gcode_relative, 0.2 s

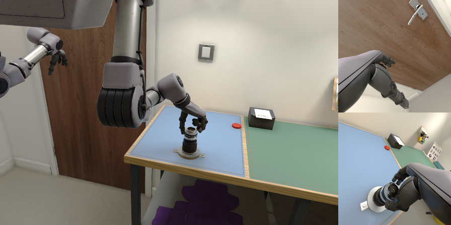R 251 -372 113, -1 -1 -100, 62 -78 0, 56, tips 15 11 125, 24 82 126, 5 82 126, -11 40 63, -27 39 57. L 419 354 252, 17 30 -94, -98 -2 -18, 96, tips 15 12 123, 26 -105 124, 5 -106 125, -16 -106 122, -40 -102 103. Base. Camera -575 -470 544, 89 21 -40, 25 -97 5

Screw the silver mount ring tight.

T1 G91 G1 X0.2 Y0.9 Z0.2 A-0.2 B0.1 C22.6 S55.3
T1 M100 (little) 0.2 -0.7 0.9
